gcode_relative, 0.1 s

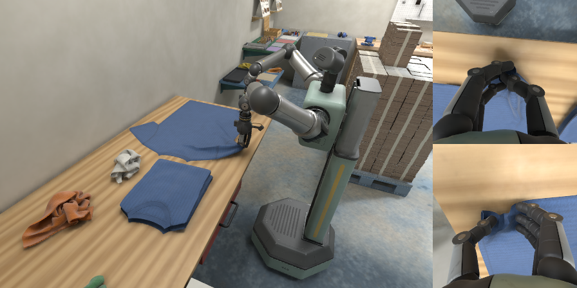R 490 -195 879, 0 4 -100, -1 100 4, 33, tips 0 -24 144, 23 28 146, 0 27 147, -23 27 146. L 381 212 918, -1 -2 -100, -1 100 -2, 0, tips 0 1 141, 23 5 140, 0 -15 148, -23 -2 143. Base. Camera 101 1269 1635, 31 -77 -55, -92 -40 3

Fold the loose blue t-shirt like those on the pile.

T1 G91 G1 X0.0 Y0.5 Z-0.2 A0.0 B0.0 C0.0 S39.8
T1 M100 (index) 0.0 -0.9 -0.1
T1 M100 (middle) 0.0 -1.6 -0.4
